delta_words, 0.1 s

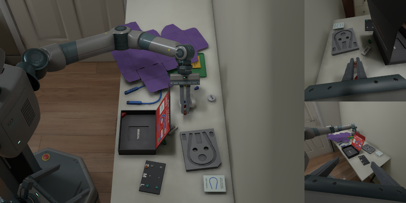R -315 1213 592, 52 52 68, 76 8 -64, 128. L 92 1473 1049, 0 73 -68, -100 0 0, 10. Base. Camera 1531, -3 80 60, 100 4 0

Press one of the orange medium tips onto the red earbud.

R right 0 L left 8 up 5 away 23 ccw 12 close 5 B500500500
